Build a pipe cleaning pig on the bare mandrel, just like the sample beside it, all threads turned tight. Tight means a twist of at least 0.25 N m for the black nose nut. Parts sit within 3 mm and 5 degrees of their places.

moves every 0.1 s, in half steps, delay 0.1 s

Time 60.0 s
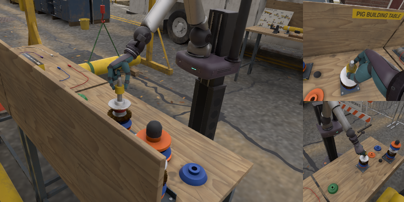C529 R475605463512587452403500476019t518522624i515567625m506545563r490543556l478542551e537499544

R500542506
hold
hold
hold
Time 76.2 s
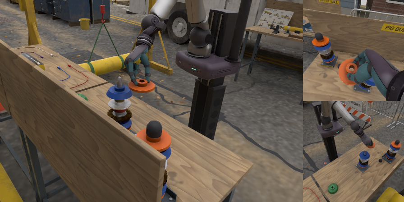C529 R496585450529587459419500442021t515521624i514569625m506545563r490543556l478542551e542494551

R399454566500494500500
R403486562
R424512549
R448522534500498500500t503528492i503472490
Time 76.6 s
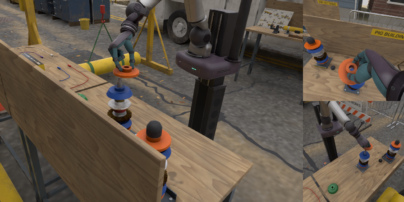C529 R478579461530587460420500440021t515521624i517570626m506545563r490543556l478542551e537494557

R473520519500498500500
R487514511
R494506506
hold
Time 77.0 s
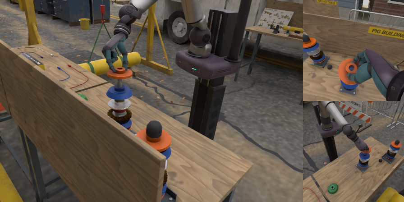C529 R475582463531587461421500439021t515521624i518570626m506545563r490543556l478542551e534496557

hold
hold
hold
R502514504
R504530504t505528492
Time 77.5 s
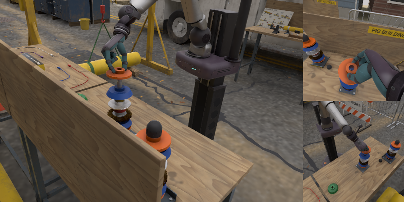C529 R475582463531587461421500439021t515521624i518570626m506545563r490543556l478542551e534496557

R504546504
R504552502
R502554502498500500500
R502552502
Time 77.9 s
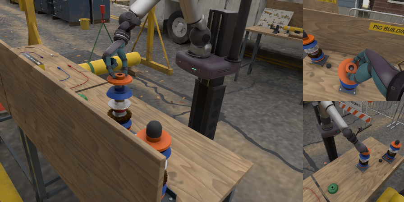C529 R475589463531587461421500439021t517521624i518569626m506545563r490543556l478542551e531498557

R502536502
hold
hold
hold
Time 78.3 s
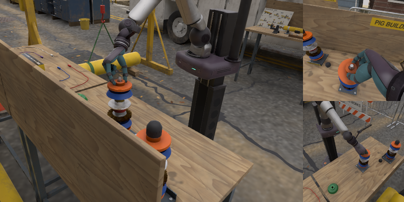C529 R475595463531586460421500439021t517521624i518570626m506545563r490543556l478542551e526501558

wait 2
R500498504t502522494i501478493
R500496506t501508499i500492499
R498486508502498502500t500499500i500501500
R498476508502496502500t500497500i501503500
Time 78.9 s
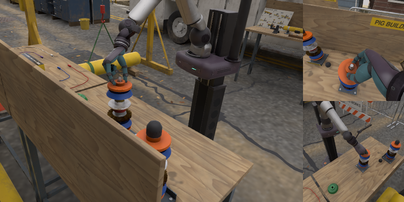C529 R475595463531586460421500439022t517520624i517570626m506545563r490543556l478542551e526501558

R506460490506490506500t500495500i501504500
R519450467512484511500t499485499i500517499m500499505r500498504l500498504
R535460429515478515500t499484500i499518500m500498507r500499503l500499503
R542482400519476517500t498489500i498513500m500498508r500498507l501498506
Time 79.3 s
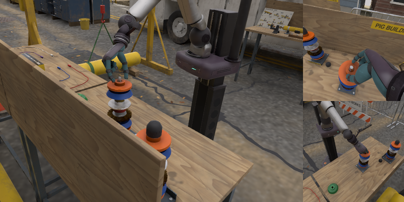C529 R475590462530588464424500436033t517513624i517578626m506544564r490542556l478541551e529499556

R543520382519478519500t499496500i498504500m500500506r500499504l501499503
R537554380519482519500t499500500m500501504l500500503
R537582388517486519500r500500502l500500502
R537602398515490519500l501499502
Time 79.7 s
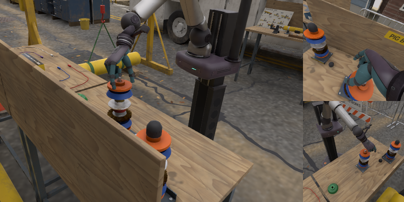C529 R481591446525594477432500427049t515503624i515590626m506543573r490540562l478540557e533502542

R538614410515492519500r500500502l501499502
R540620416513492519500r500500502
R542622416513492519500
R542622414513492521500
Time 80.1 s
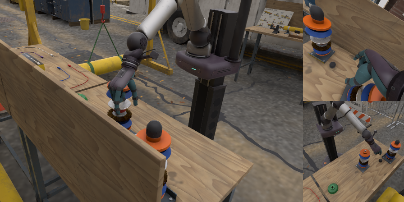C529 R486608431517598487436501423049t515503624i515590626m506544574r490540565l479539559e536513524

R542620412515492521500
R544618412515492521500
R540618422513494519500
R535614435509496516500
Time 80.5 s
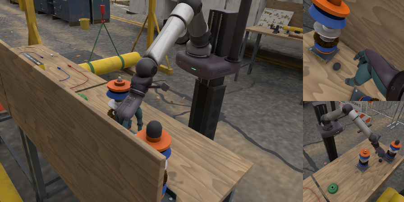C529 R492628417508600495439501421049t515503624i515590626m506544574r490540565l479539559e543529507

R524598459505496512500
R515574479504498508500
R506546492
R502524498
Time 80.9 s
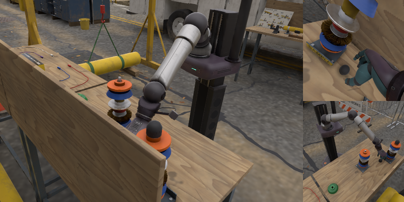C529 R497644408501600500441500419049t515503624i515590626m506544574r490540565l479539559e549545497

hold
hold
hold
hold
